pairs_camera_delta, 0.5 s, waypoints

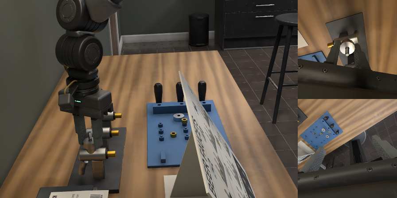R 100 -497 1230, 5 92 40, 36 -39 85, 110. L -132 93 903, 5 92 40, -88 -15 46, 32. Camera 552, -5 -92 -40

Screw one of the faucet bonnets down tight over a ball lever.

R: position x=+0 y=+0 z=+0 | L: position x=+0 y=+0 z=+0 rotation rx=+0.0 ry=+0.3 rz=+0.1 grip=+15
